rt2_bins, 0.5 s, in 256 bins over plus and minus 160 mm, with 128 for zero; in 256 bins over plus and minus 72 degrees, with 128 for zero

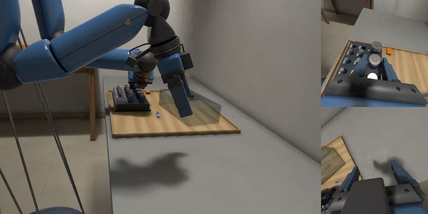R 472 -221 938, 41 -1 -91, -29 -95 -12, 94. L 430 284 847, 0 81 -59, 100 0 0, 42. Base. Camera 272 -781 1121, 23 92 -32, 97 -22 7

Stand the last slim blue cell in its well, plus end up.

0 128 128 128 128 128 128 0 127 128 136 128 128 128 155 128 128 128
